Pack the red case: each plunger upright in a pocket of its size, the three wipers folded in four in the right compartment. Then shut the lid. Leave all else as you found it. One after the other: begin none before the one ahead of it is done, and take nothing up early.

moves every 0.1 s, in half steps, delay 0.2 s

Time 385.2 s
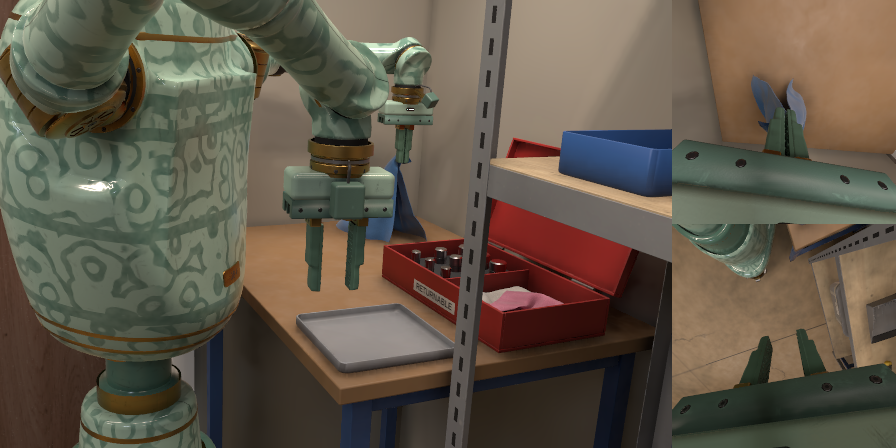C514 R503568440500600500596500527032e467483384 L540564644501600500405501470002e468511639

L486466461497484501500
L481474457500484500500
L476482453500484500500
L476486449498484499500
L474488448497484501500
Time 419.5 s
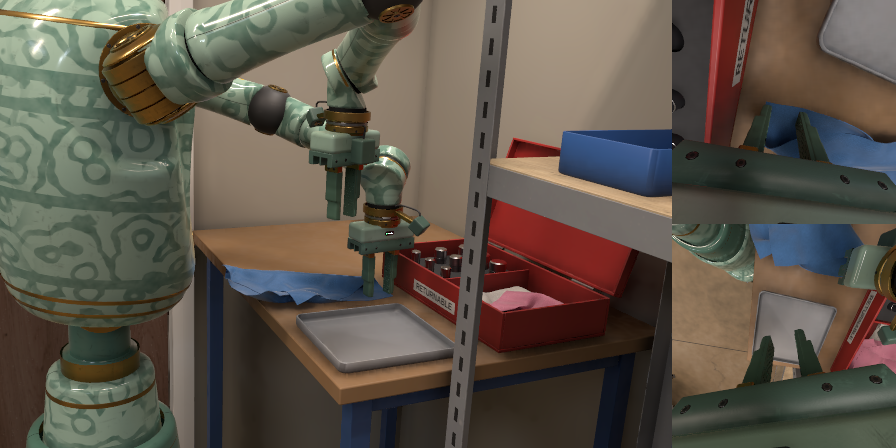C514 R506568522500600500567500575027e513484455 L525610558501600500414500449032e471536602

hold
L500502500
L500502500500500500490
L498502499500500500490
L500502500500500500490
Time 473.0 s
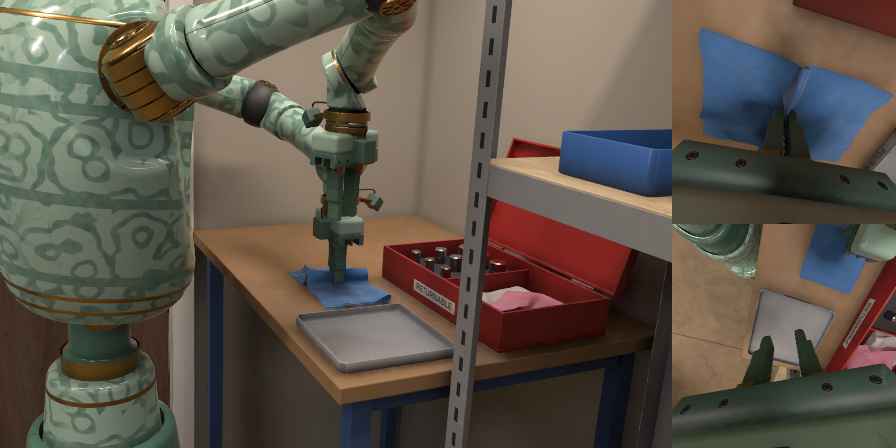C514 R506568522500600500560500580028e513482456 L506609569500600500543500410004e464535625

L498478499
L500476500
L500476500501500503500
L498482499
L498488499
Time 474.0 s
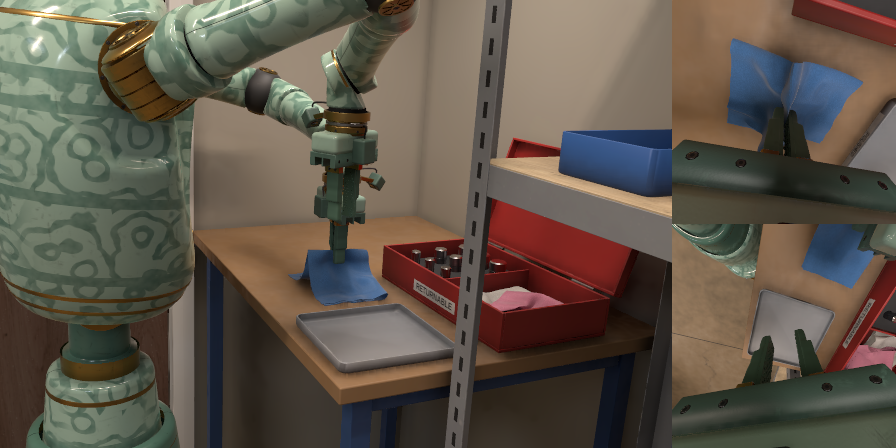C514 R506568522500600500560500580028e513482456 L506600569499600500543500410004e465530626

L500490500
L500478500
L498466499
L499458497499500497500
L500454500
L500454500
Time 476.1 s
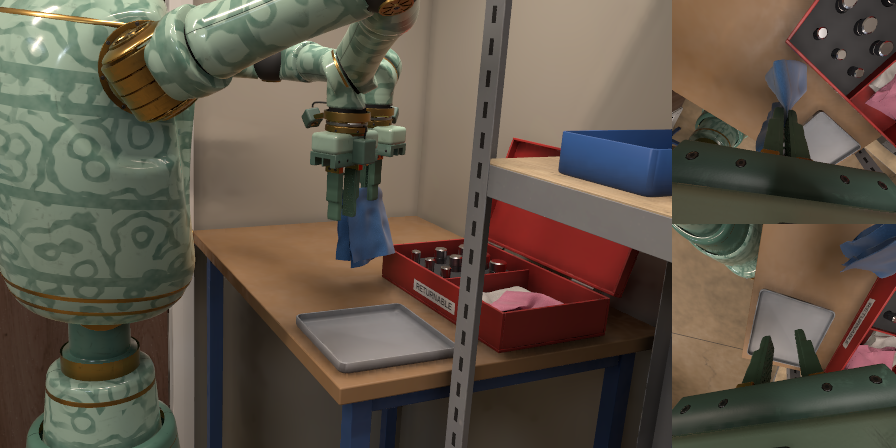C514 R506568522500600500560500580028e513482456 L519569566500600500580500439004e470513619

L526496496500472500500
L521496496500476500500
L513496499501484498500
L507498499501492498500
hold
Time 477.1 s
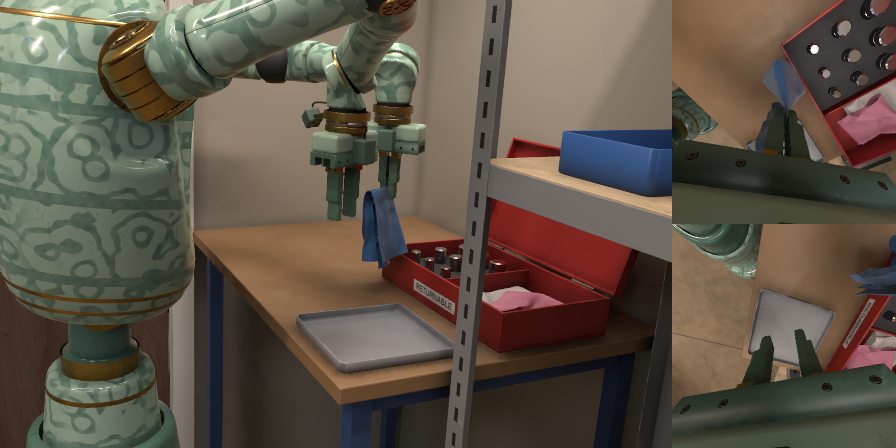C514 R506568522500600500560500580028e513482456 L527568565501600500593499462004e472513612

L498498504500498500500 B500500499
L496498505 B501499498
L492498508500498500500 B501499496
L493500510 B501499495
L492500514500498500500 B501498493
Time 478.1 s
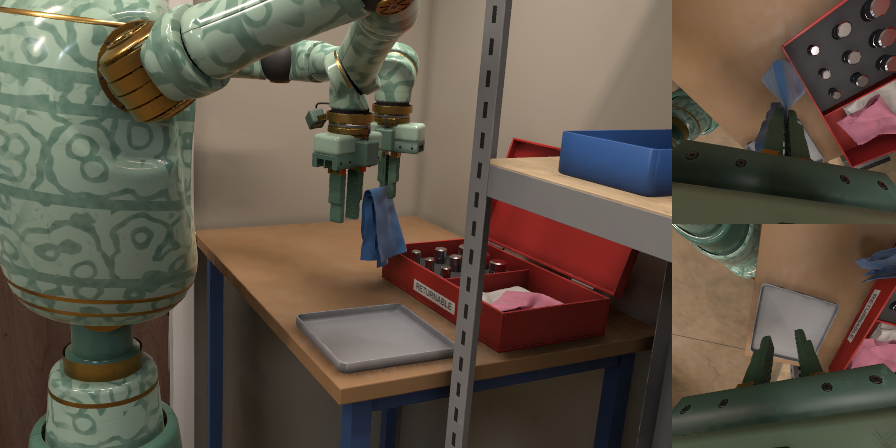C514 R507568518500600500563500578028e512482452 L527568565501600500593499463004e474513615

L481498529500494500500 B503496485
L481500529500494500500 B504496484
L479500534502494501500 B504495483
L480500537502492501500 B504495482
L477498538500492500500 B504495481
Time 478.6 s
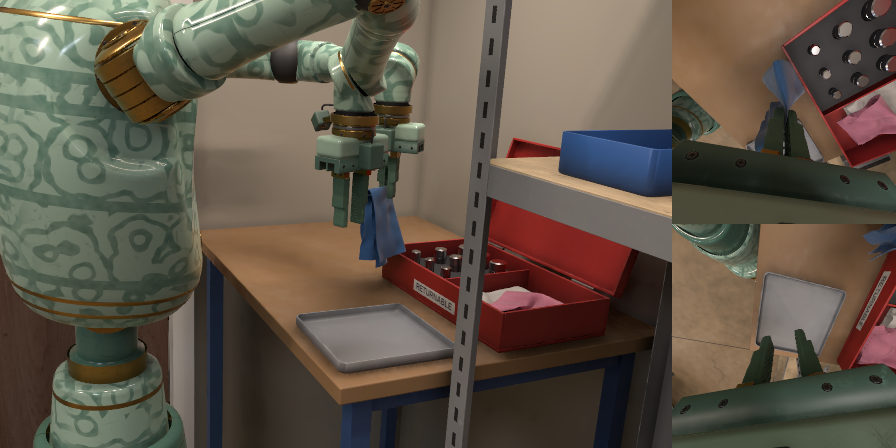C514 R509568511500600500567500574028e510482446 L526568565501600500593499463004e478513619

L475498539500492500500 B504494480
L474500541499492502500 B505494480
L474500541499492502500 B505494479
L474500546500490500500e474508546 B505494478
L472498545502490501500e475508544 B505494478
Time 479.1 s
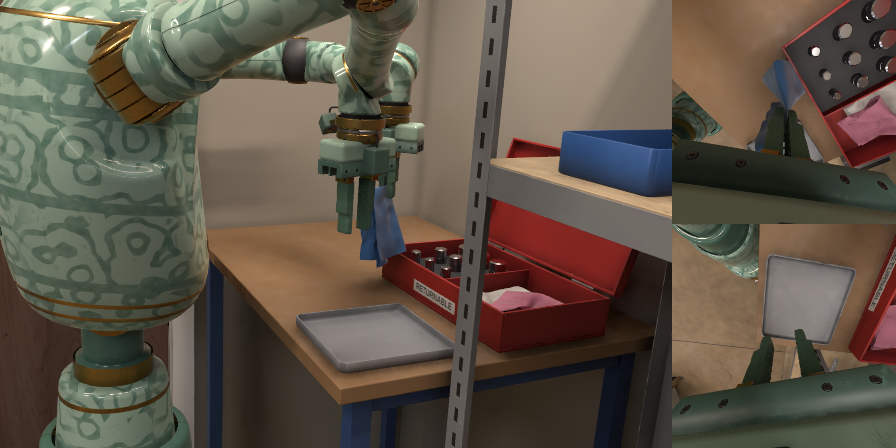C514 R510568502500600500572500569028e507482437 L526568566501600500593499463004e483513623

L470498546501490503500 B505494476
L472498545500490500500 B505494476
L472498547500490500500 B505493476
L468500550500490500500 B506493476
L468500550501490503500 B506493476
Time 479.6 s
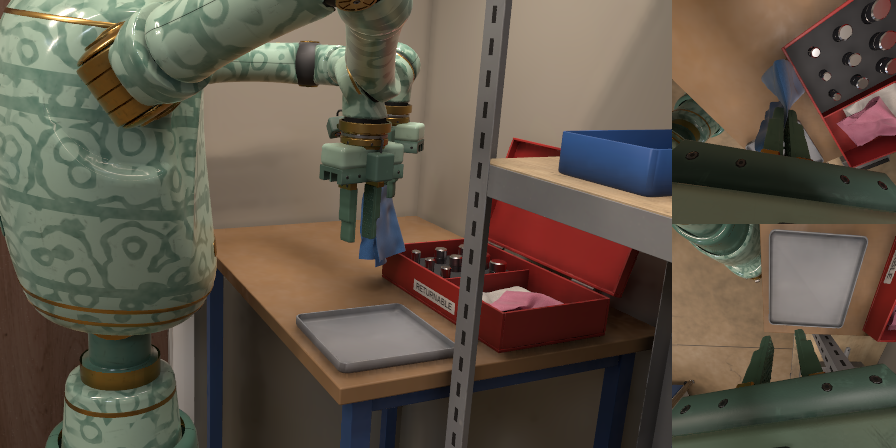C514 R512568491500600500578500563028e502483427 L526568566501600500593499464004e488515627

L470500550501490503500 B505493475
L471498548500490500500 B505493475
L469498548500490500500 B506493475
L469500548502490501500 B506493475
L471500548501490503500 B505493475
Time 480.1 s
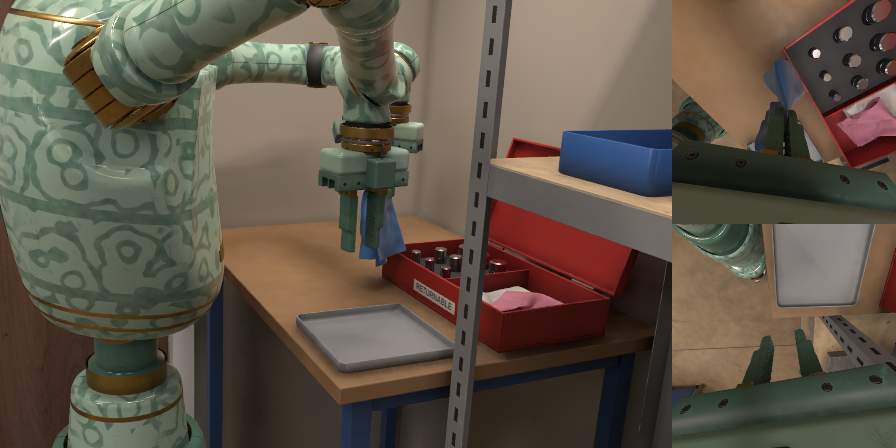C514 R511568479500600500584500555028e496483416 L526568566501600500593499464004e492515630

L471498548499490502500 B505493476
L469498548500492500500 B505494477
L472498547500492500500 B505494477
L474500546500490500500 B505494477
L473500543502490501500 B505494478
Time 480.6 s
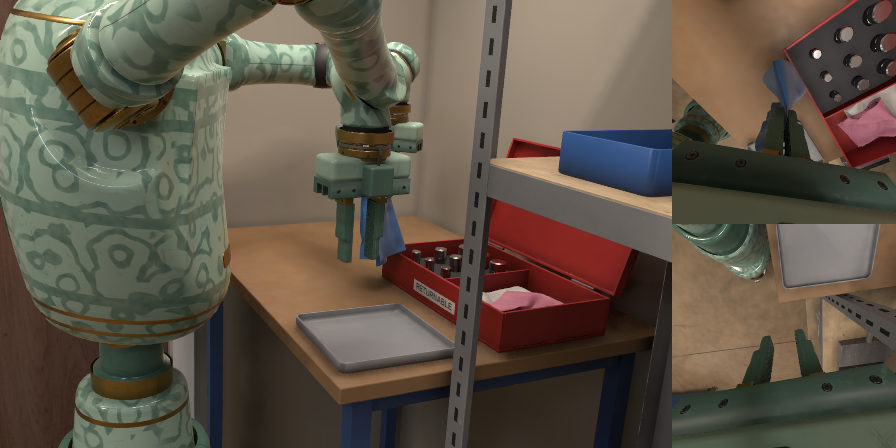C514 R510568468500600500588500547028e489483406 L526568567501600500593499464004e495516632

L474498541502492501500 B505494479
L474498541500492500500 B505494479
L475500539500492500500 B505494480
L478500536501492503500 B504495481
L479498534501492503500 B504495482
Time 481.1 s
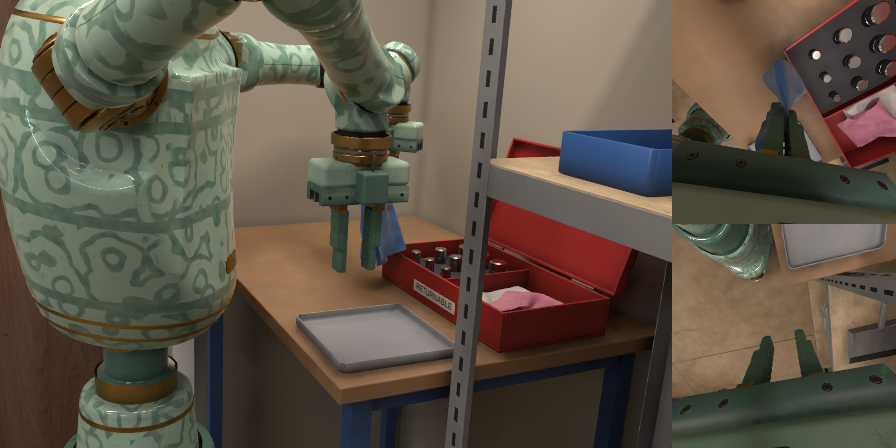C514 R509568457500600500592500540028e482483398 L526568567501600500593499464004e497516633

L479498534500494500500 B504495484
L480500531500494500500 B503496485
L481500529500494500500 B503496485
L484498528500494500500 B503496486
L486498522 B503497488
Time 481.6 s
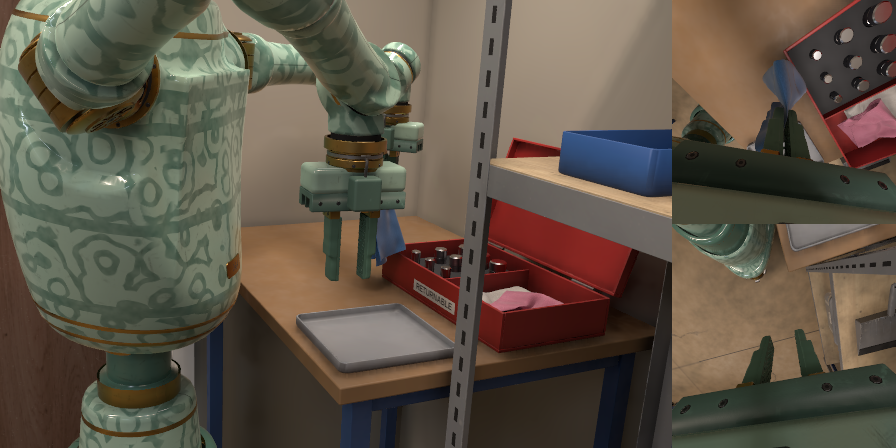C514 R507568450500600500594500534028e477483392 L526568567500600500593500464004e497515633

L488498519502496501500 B502497490
L490500519502496501500 B502497491
L489500515500496500500 B502498492
L492500514 B502498493
L493498512500498500500 B501499495
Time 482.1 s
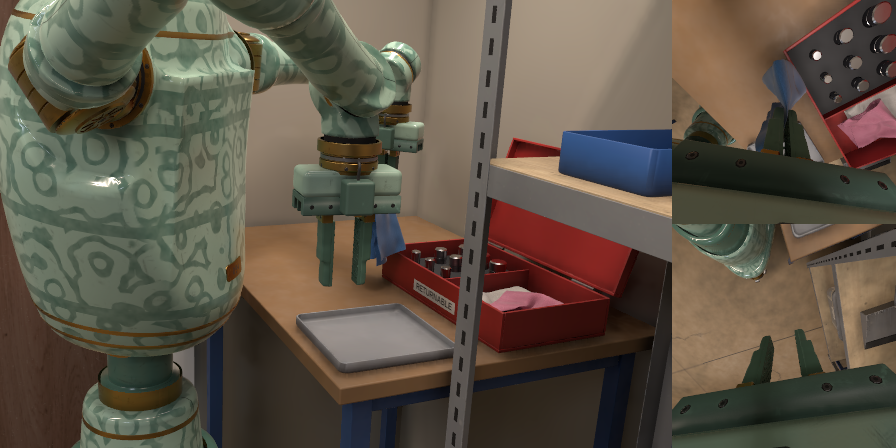C514 R505568444500600500595500530028e472483388 L526568567500600501593500464004e496515632

L495498507 B501499497
L496500505 B501499498
hold
hold
hold
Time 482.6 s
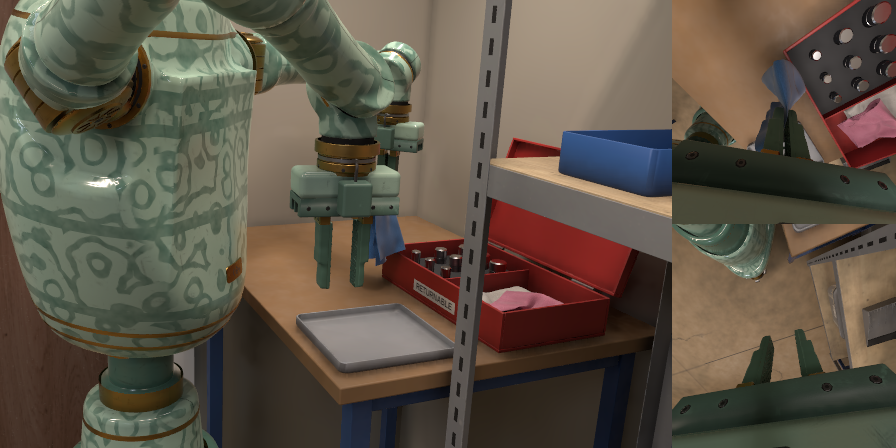C514 R505568443500600500596500528028e471483386 L526568567500600500593500464004e496515632

hold
hold
hold
hold
hold
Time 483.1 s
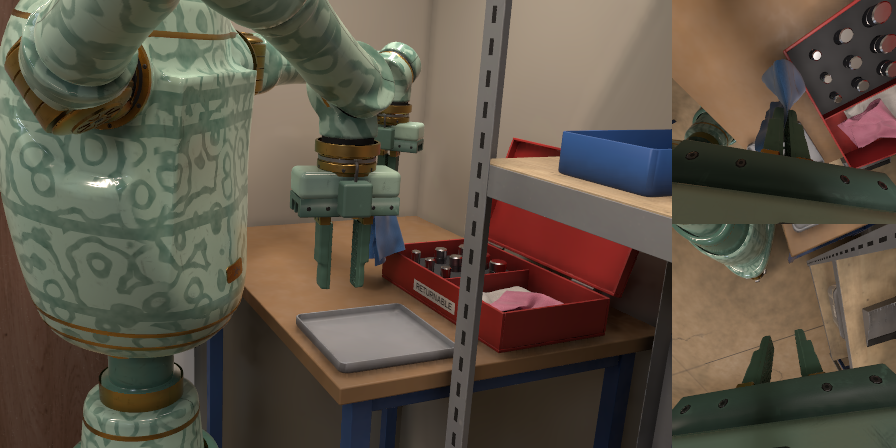C514 R505568443500600500596500529028e471483386 L526568567500600500593500464004e496515632

hold
hold
hold
hold
hold
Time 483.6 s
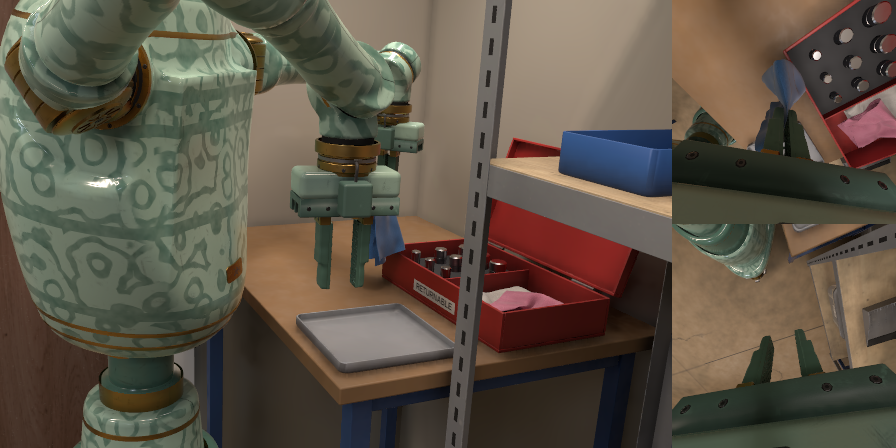C514 R505568443500600500596500529028e471483386 L526568567500600500593500464004e496515632

hold
L501500498
L504500486500496500500
L508500471500490500500
L515500454500482500500
L520502443500478500500
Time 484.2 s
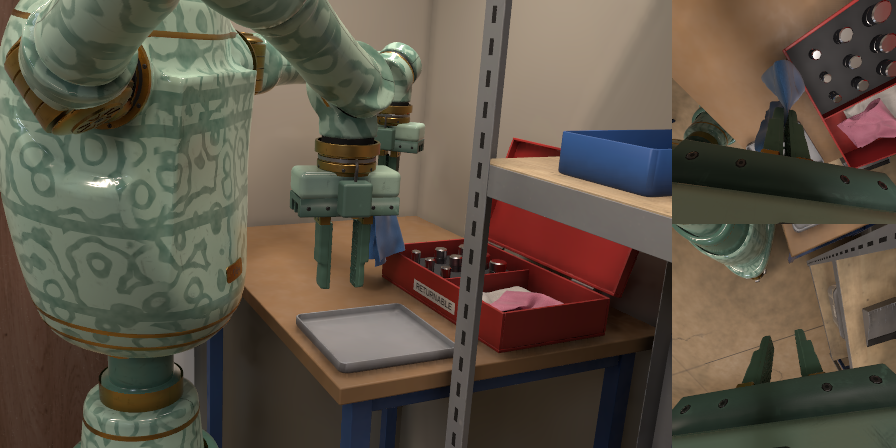C514 R505568443500600500596500529028e471483386 L526568566500600500594500465004e497515631

L520502437500478500500
L520502437498478499500
L520502437498476499500
L520502437498476499500
L520502437500476500500
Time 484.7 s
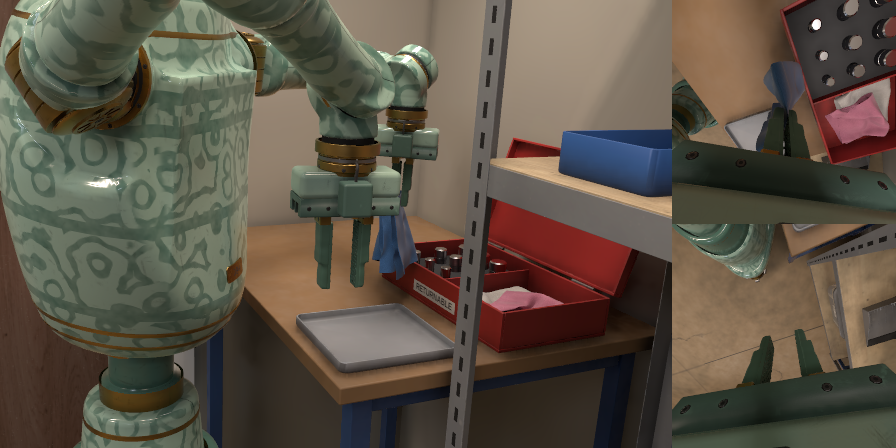C514 R505568443500600500596500529028e471483386 L532568551500600501599500483004e512517620

L520502437500478500500
L520502437498478499500
L519504439498476499500
L521512446499474497500
L522520453501472498500
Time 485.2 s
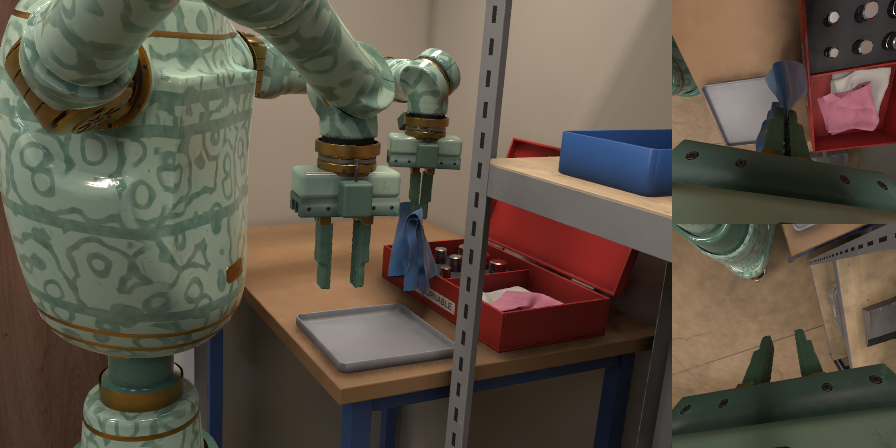C514 R505568443500600500596500529028e471483386 L538569533499600500600501506004e525521604

L522524459500472500500
L522526464498472499500
L518524473498476499500
L512516481499482497500
L506508492501490498500
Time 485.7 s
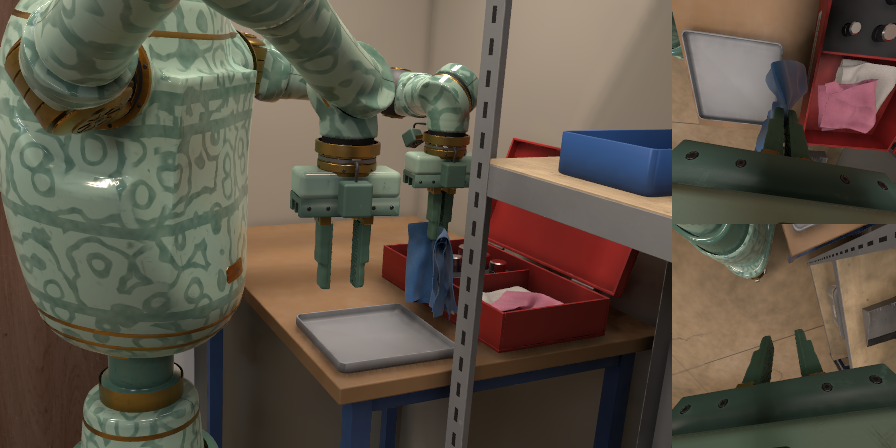C514 R505568443500600500596500529028e471483386 L544575521499600500595500531004e530526591

L501502498
hold
L499498502498500499500
hold
hold
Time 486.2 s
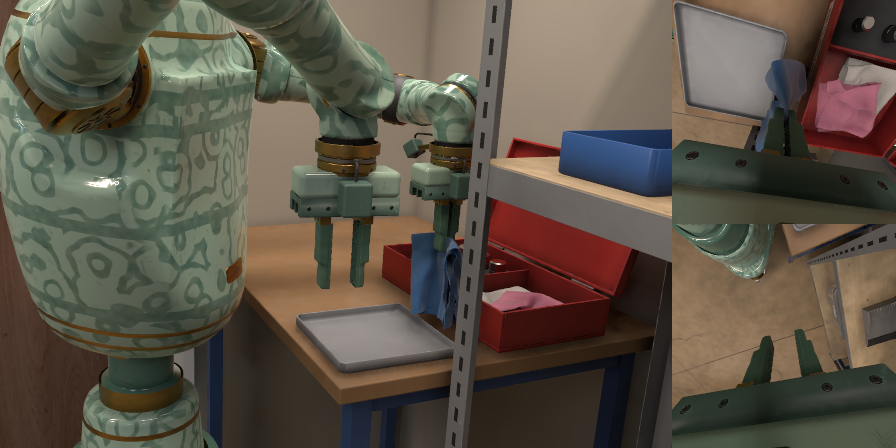C514 R505568443500600500596500529028e471483386 L546577518500600501592500539004e531528588

L498500499
hold
hold
L500498500
hold
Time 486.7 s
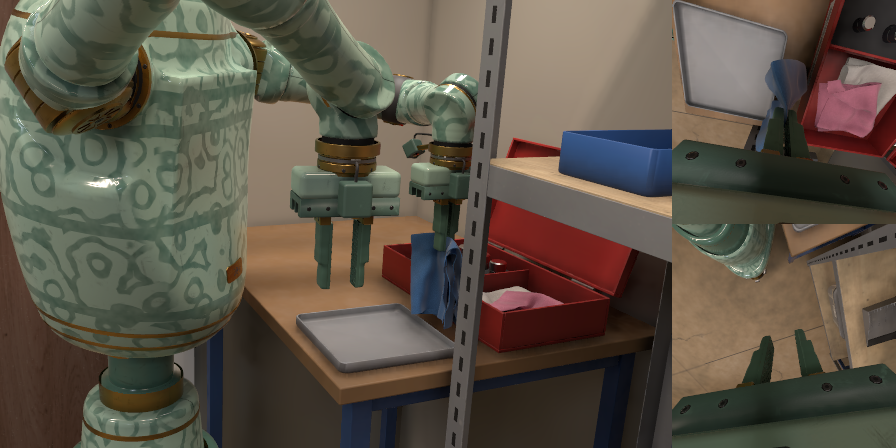C514 R505568443500600500596500528028e471483386 L546577518500600500592500540004e531528589

hold
hold
hold
hold
hold
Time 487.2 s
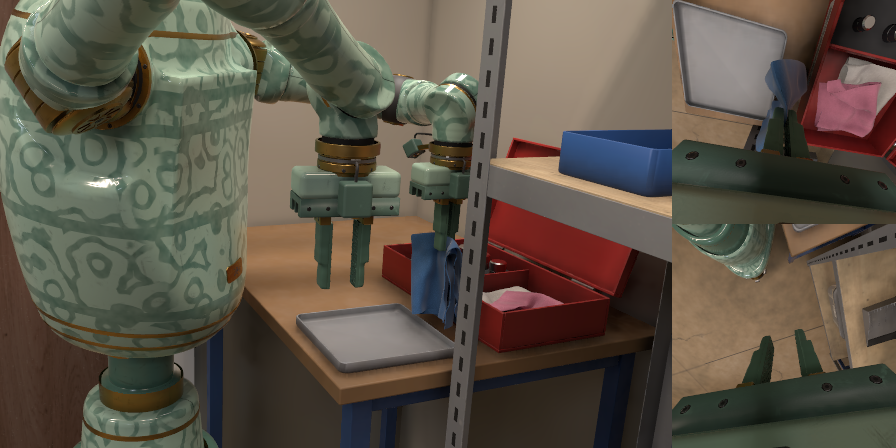C514 R505568443500600500596500529028e471483386 L546577518500600500592500540004e531528589

L505502504500502500500
L512506507
L519512510500504500500
L523514512
L526516515500504500500
L526516515500506500500
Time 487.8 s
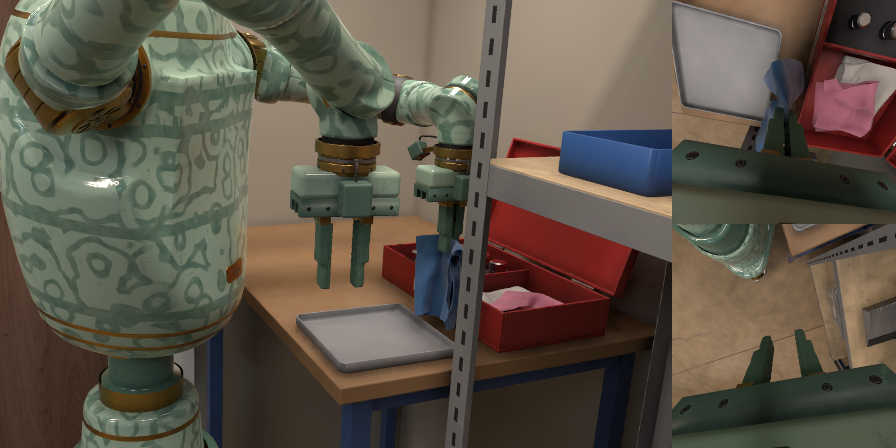C514 R505568443500600500596500529028e471483386 L548579519500600500593500538004e531528589

L524516515500506500500
L524516515500504500500
L526514515500504500500
L526514515501506498500
L527516514
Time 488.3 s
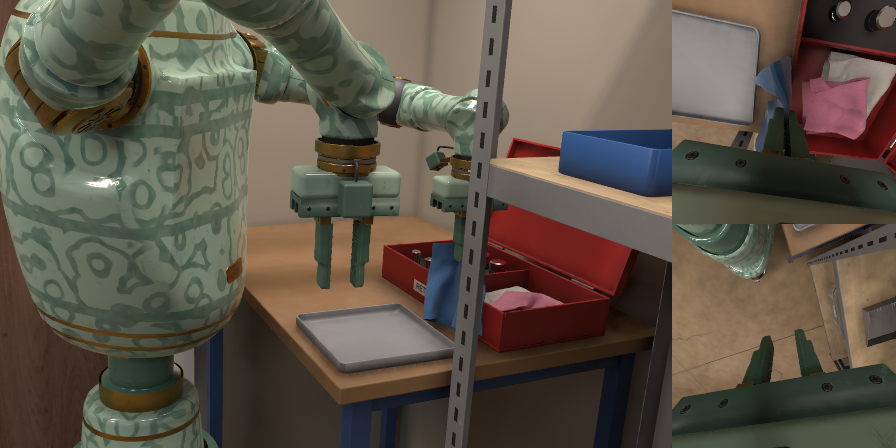C514 R505568443500600500596500529028e471483386 L555583523499600500594501534004e530529591

L527516514
L525516513500500500500
L527516514
L525516513
L525516513
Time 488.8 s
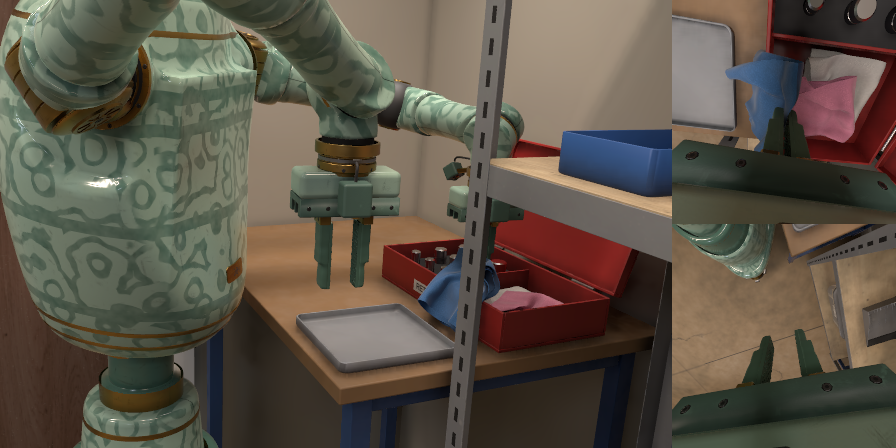C514 R505568443500600500596500529028e471483386 L563588527500600500595500531004e529530591

L527516514
L527516514
L528514512
L528514512
L527512514
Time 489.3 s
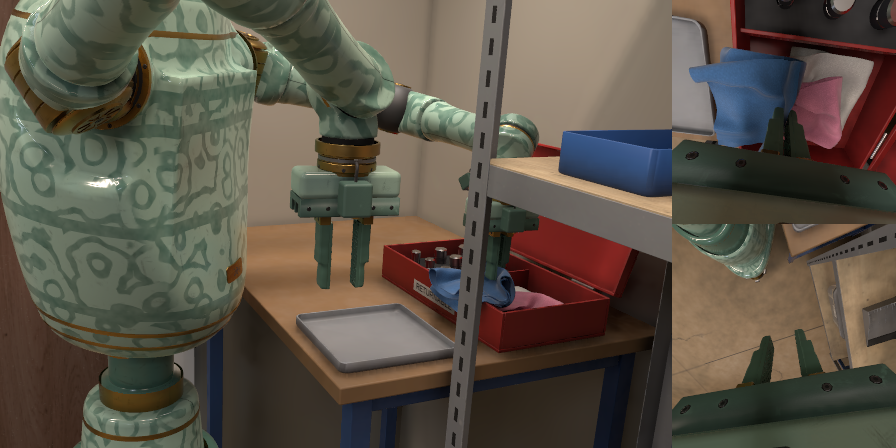C514 R505568443500600500596500529028e471483386 L570592531499600500595501531004e529532590

L529512514
L529512512
L528512512
L528514512
L525516513
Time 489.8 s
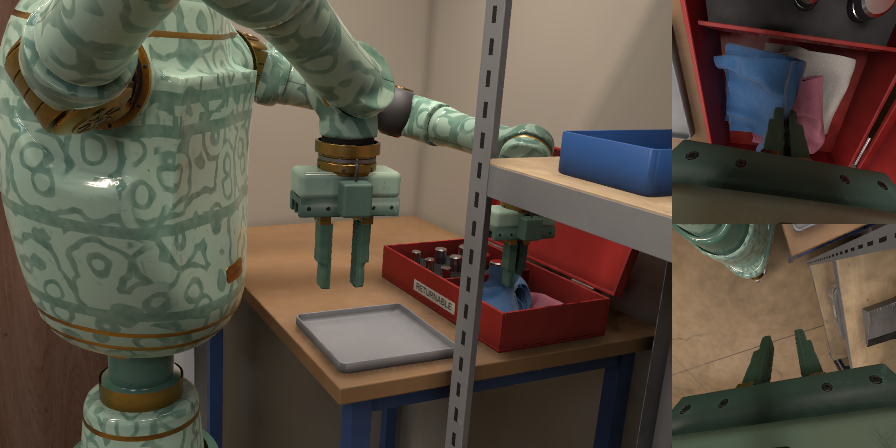C514 R505568443500600500596500529028e471483386 L578596534500600500595500531004e530533587

L523518512
L524520510
L520516509
L513512505
hold
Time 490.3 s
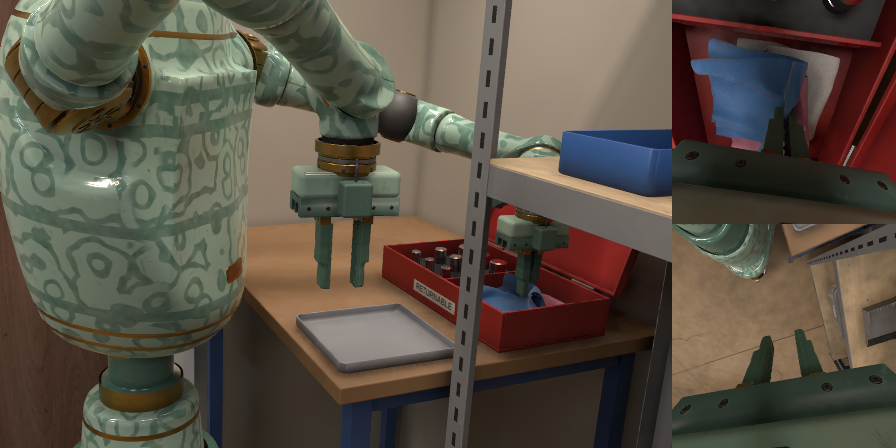C514 R505568443500600500596500529028e471483386 L585601537500600500595500531004e531535583

hold
hold
hold
L506500502500500500516
L511500505500500500530
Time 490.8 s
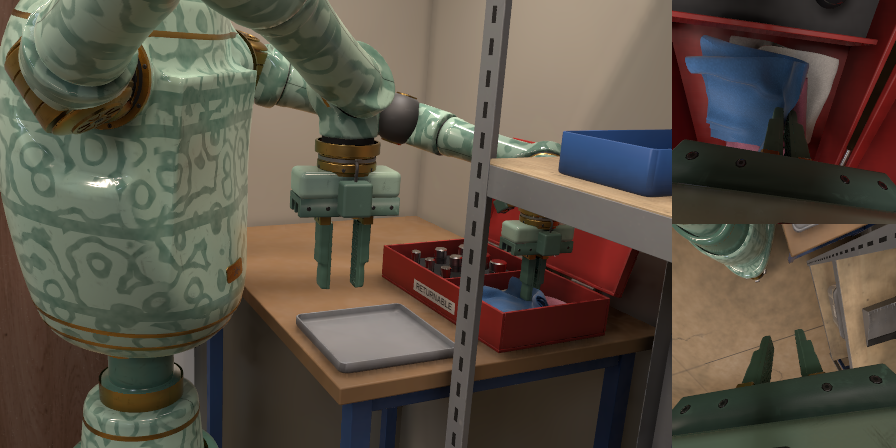C514 R505568443500600500596500529028e471483386 L587603538500600500595500531004e531535582

L511498505
L507498503
L506494502
L506488502
L509480504
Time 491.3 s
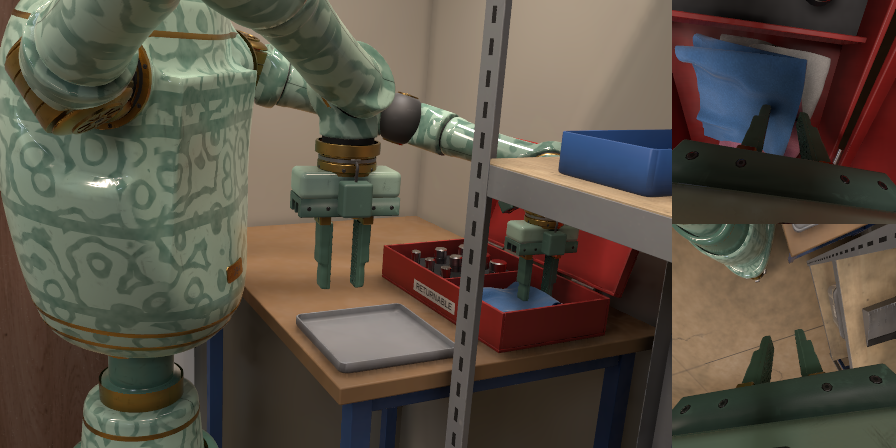C514 R505568443500600500596500529028e471483386 L589603539500600500595500531034e531535580

L512472507
L514466508
L515460506
L509458504
L502456501
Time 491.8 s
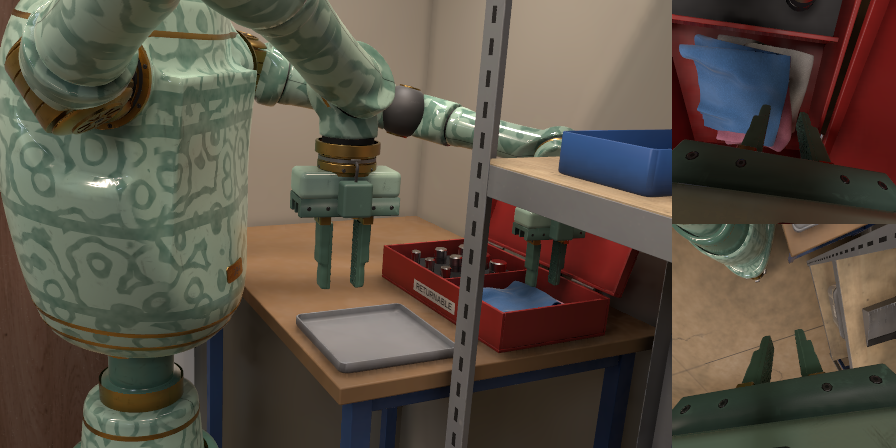C514 R505568443500600500596500529028e471483386 L593596540500600500595500531034e532532580

L486458496
L476464490
L482480492
L493492497
hold
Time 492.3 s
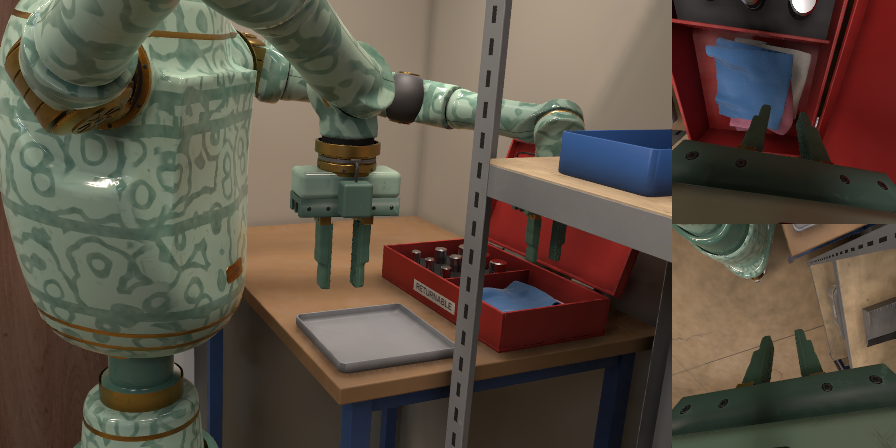C514 R505568443500600500596500529028e471483386 L590585539500600500595500531034e533526582

hold
L497500501
hold
L499494502502504501500
L498486504504510502500
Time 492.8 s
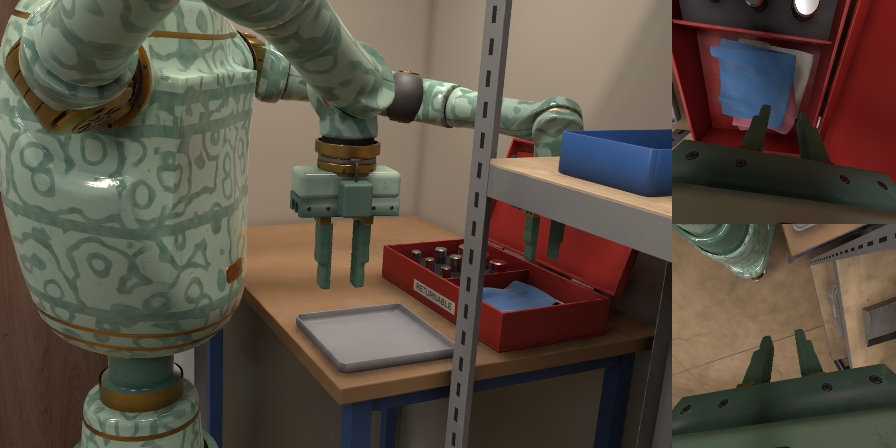C514 R505568443500600500596500529028e471483386 L590585539500600500595500531034e533526583

L496476505504516500500
L494466508506522500500
L495458511508528501540
L495456511508530501540
L493458510508528501540
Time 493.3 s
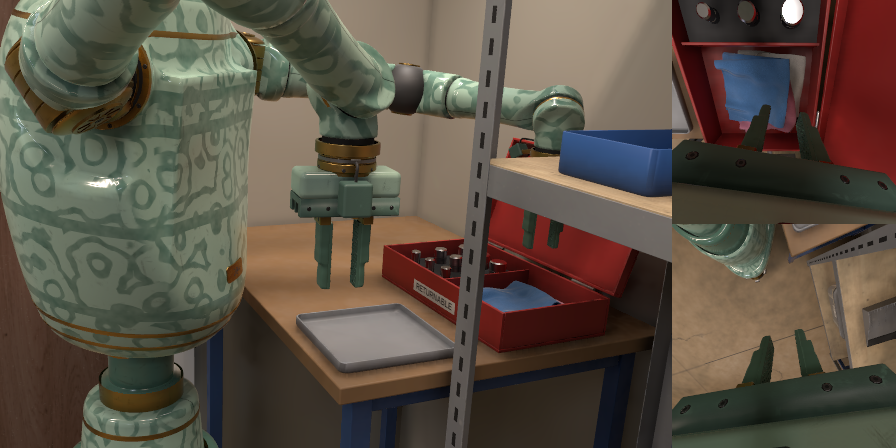C514 R505568443500600500596500529028e471483386 L589579541500600504599500517034e533522583

L493458510508528501534
L495458511507530499500
L497458512507528499500
L498460514509528499500
L502462516512528498500
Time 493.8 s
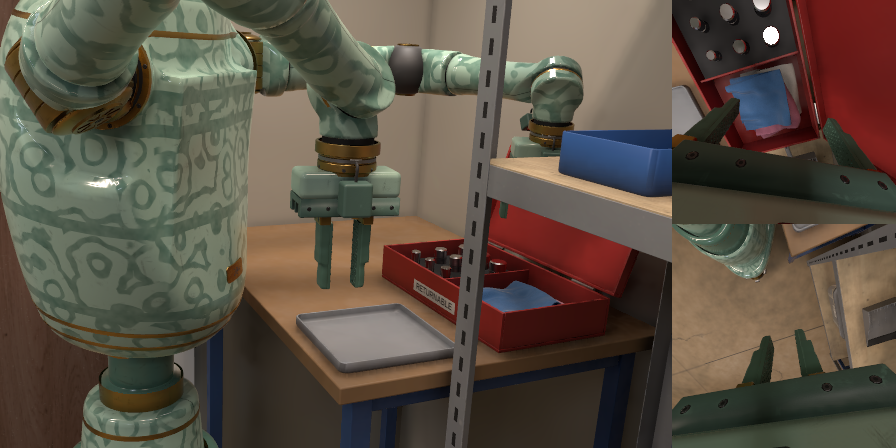C514 R505568443500600500596500529028e471483386 L588568544502599511599499489106e533514585

L504464517510528496500
L507466520511526494500
L508468521511526494500
L509468519511526494500
L511468520511526494500
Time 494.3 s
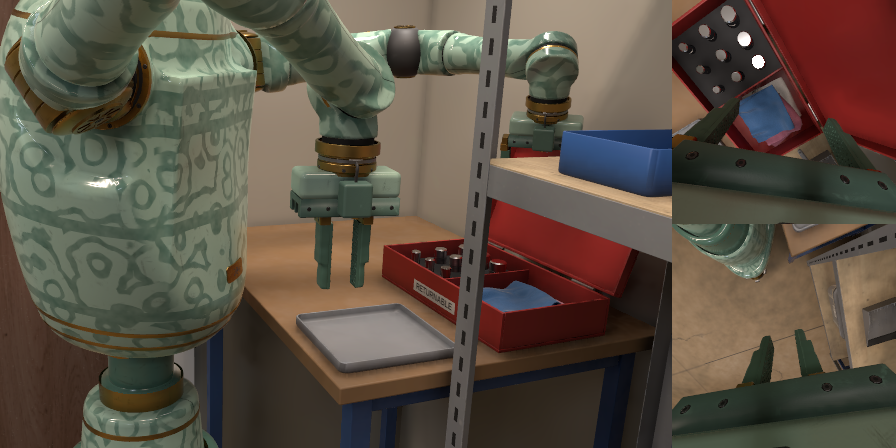C514 R505568443500600500596500529028e471483386 L589558548510598520593498464106e532506587

L510468522512526492500
L508466521512526492500
L508466521511526494500
L509468519511528494500
L509468519511528494500
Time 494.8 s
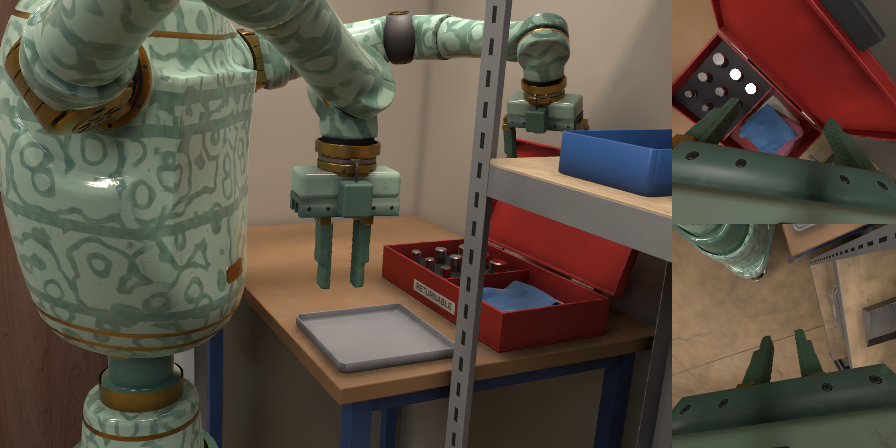C514 R505568443500600500596500529028e471483386 L592550554522594526581497441106e530500591

L511468520511526494500
L517470522510526491500
L524472525510526491500
L533478529508526491500
L542480533507526488500
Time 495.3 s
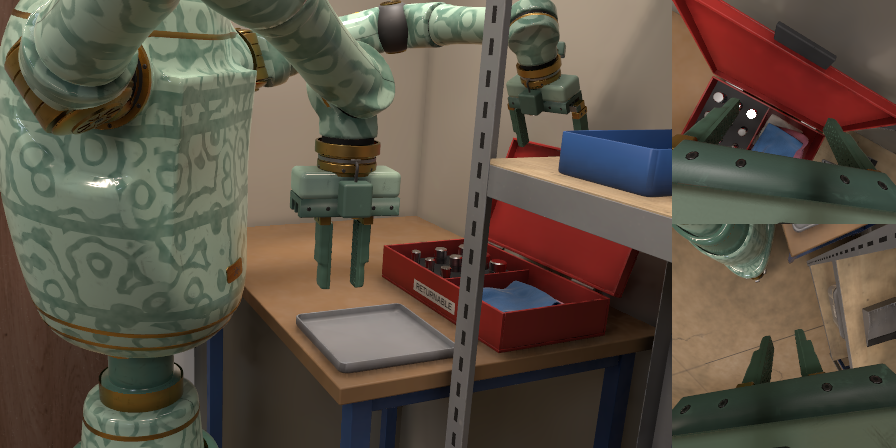C514 R505568443500600500596500529028e471483386 L596542560535589528563500422106e527495595

L548484535508526486500
L545486532507522488500
L534488523504516491500
L522492514502510494500
L508496506502506496500
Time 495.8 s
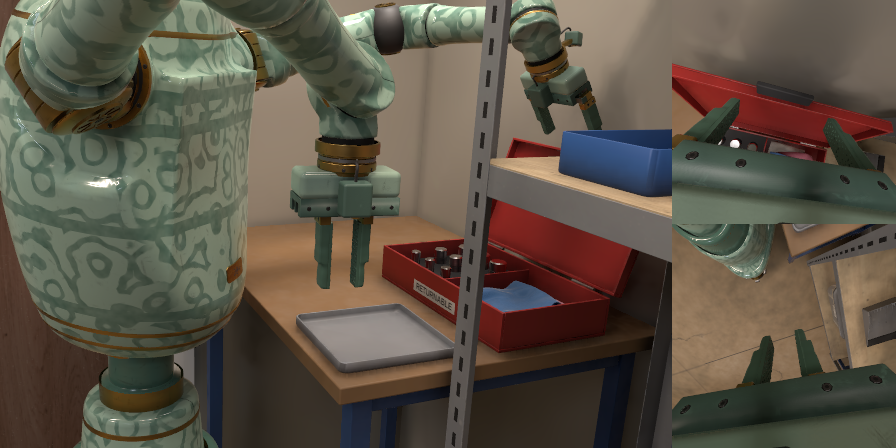C514 R505568443500600500596500529028e471483386 L607537568550583525544500410106e525496600

hold
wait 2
L500500500
hold
L502502501
L504506502
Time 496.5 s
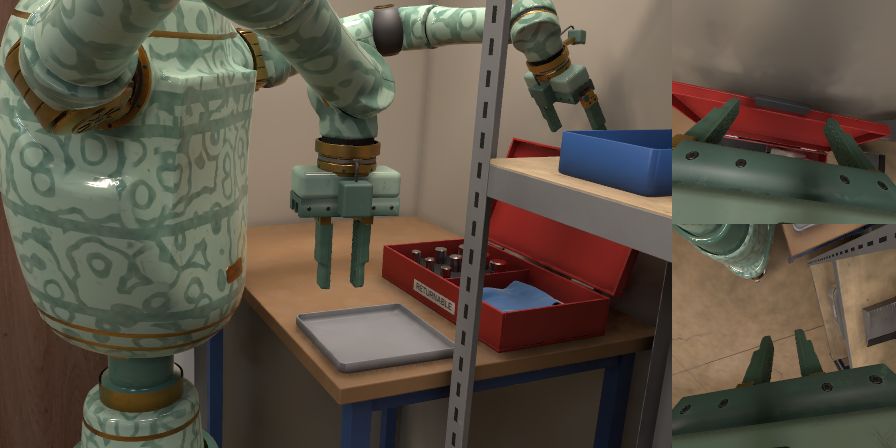C514 R505568443500600500596500529028e471483386 L609537569553582523541500409106e524497601

L504508502
L505508504
L505508504
L506508502
L506508502
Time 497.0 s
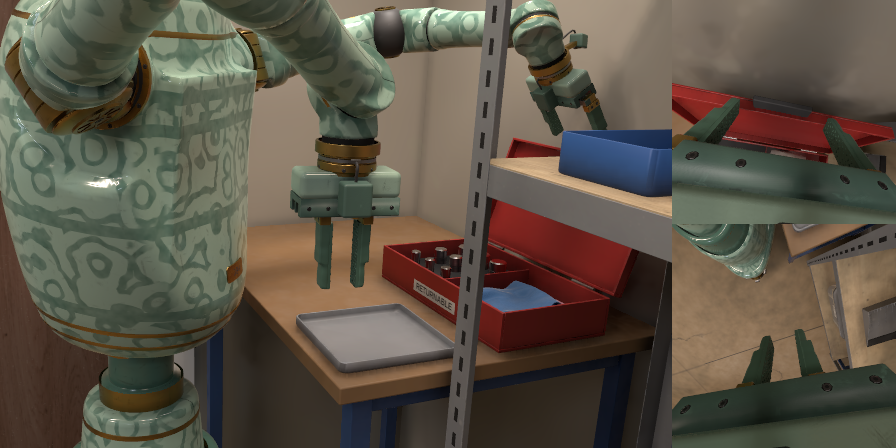C514 R505568443500600500596500529028e471483386 L611538570553582523541500409106e525498601

L506508502
L505508504
L505508504
L504508502
L504508502
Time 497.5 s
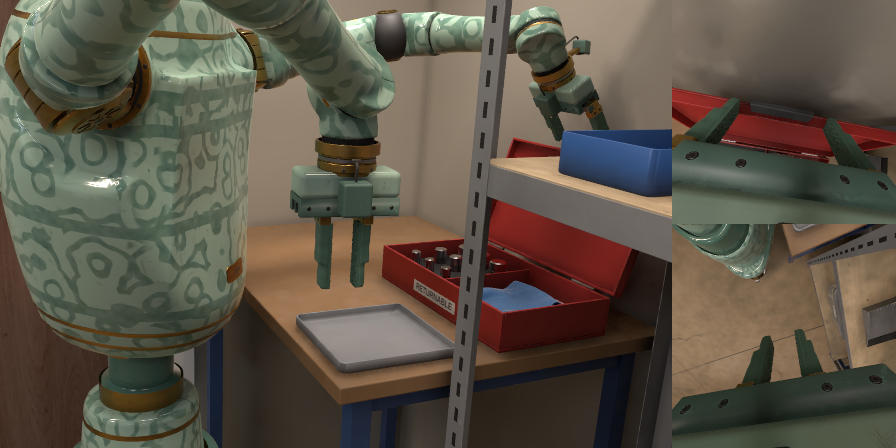C514 R505568443500600500596500529028e471483386 L612541571553582523541500409106e525500600

L505508504
L505508504
L506508502500498500500
hold
hold
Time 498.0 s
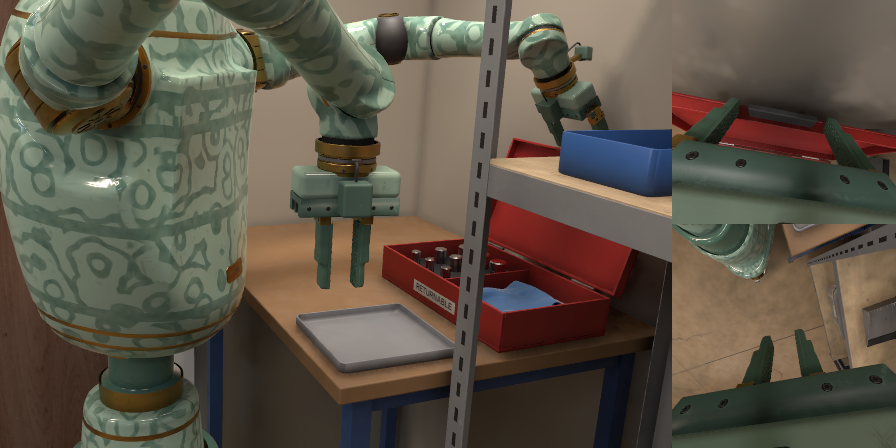C514 R505568443500600500596500529028e471483386 L614543571553582523541500409106e526501600

hold
hold
L497502501499502502495
hold
L500502500502500501495
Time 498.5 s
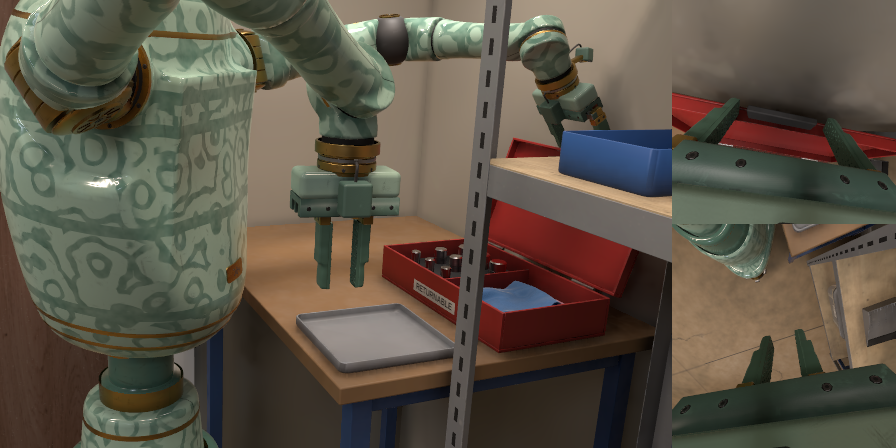C514 R505568443500600500596500529028e471483386 L614544572553582523541499409104e526501599

hold
L498500499502500501495
hold
L497502501500500500495
hold
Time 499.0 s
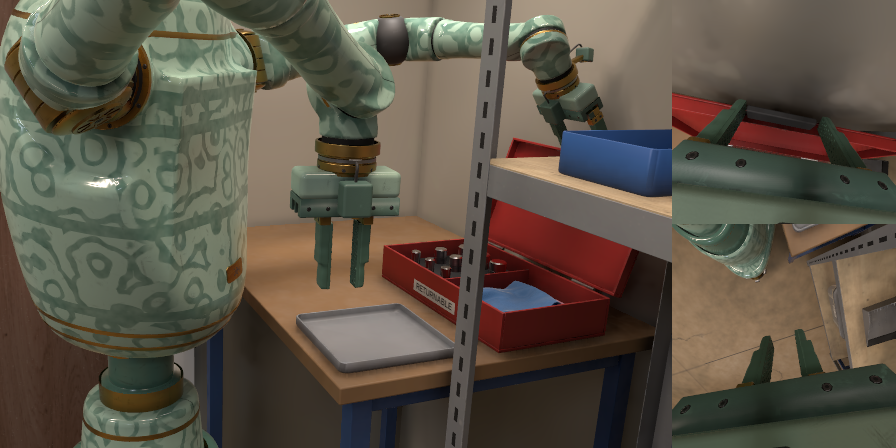C514 R505568443500600500596500529028e471483386 L615544571553582524541500409091e526501599

L498502499501502503495
hold
L501502498502500501495
hold
hold
